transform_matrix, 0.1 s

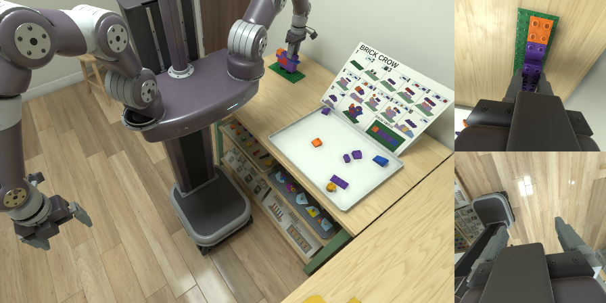R 237 -498 237, 0 0 -100, 0 -100 0, 94. L -153 653 114, 0 -1 -100, -9 100 -1, 31. Base. Camera 654 -273 866, -51 32 -80, 55 83 -2
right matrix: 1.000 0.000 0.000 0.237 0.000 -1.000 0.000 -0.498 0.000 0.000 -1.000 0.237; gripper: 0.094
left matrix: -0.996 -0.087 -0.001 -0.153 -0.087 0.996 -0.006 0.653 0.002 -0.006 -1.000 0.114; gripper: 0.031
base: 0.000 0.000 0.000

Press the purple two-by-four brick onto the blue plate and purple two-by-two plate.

right matrix: 1.000 0.000 -0.001 0.237 0.000 -1.000 0.001 -0.498 -0.001 -0.001 -1.000 0.237
left matrix: -0.996 -0.087 -0.002 -0.153 -0.087 0.996 -0.004 0.653 0.003 -0.003 -1.000 0.110; gripper: 0.001
